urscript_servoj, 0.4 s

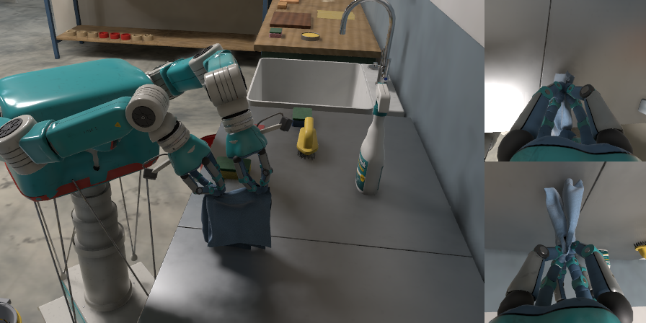R joints 106 16 -49 43 83 -77 -53, 636 66 150, 34 47 -81, -29 87 39, 0, tips 0 -7 122, 9 0 123, 0 4 126, -4 0 124. L joints 120 27 -97 37 -77 83 46, 682 138 151, 40 12 -91, 89 19 41, 0, tips 0 6 123, 7 0 125, 0 -7 123, -8 0 122. Torso joints 297. Camera 1265 -362 653, -68 53 -50, 60 80 2
servoj([1.8573, 0.2835, -0.8594, 0.7519, 1.4449, -1.3492, -0.9318]) # right
rq_move(255) # right
set_thumb([0.000, -0.007, 0.122]) # right
set_index([0.009, 0.000, 0.123]) # right
set_middle([0.000, 0.004, 0.126]) # right
set_ring([-0.004, 0.000, 0.124]) # right
servoj([2.1031, 0.4644, -1.6910, 0.6408, -1.3385, 1.4471, 0.8023]) # left
rq_move(255) # left
set_thumb([0.000, 0.006, 0.123]) # left
set_index([0.007, 0.000, 0.125]) # left
set_middle([0.000, -0.007, 0.123]) # left
set_ring([-0.008, 0.000, 0.122]) # left
set_torso([0.297])

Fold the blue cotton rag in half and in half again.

servoj([1.8651, 0.2697, -0.8512, 0.7035, 1.4590, -1.3555, -0.9992]) # right
set_thumb([0.000, 0.023, 0.096]) # right
set_index([-0.031, 0.000, 0.078]) # right
set_middle([0.000, -0.044, 0.072]) # right
set_ring([0.036, 0.000, 0.074]) # right
servoj([2.1028, 0.4675, -1.6936, 0.6478, -1.3409, 1.4423, 0.8368]) # left
set_thumb([0.000, -0.027, 0.093]) # left
set_index([-0.036, 0.000, 0.074]) # left
set_middle([0.000, 0.034, 0.077]) # left
set_ring([0.030, 0.000, 0.081]) # left
